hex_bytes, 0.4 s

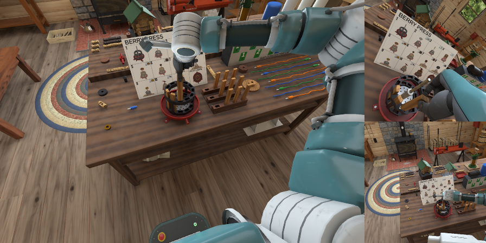R -9 367 466, 0 100 0, -5 0 100, 1, tips 15 36 124, 16 59 125, 6 45 63, -10 42 56, -22 41 51. Base. Camera 630, 0 82 58, 100 0 0

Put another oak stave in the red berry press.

801801869800800800FFF800800800800800800800800800800800800800800800800800800
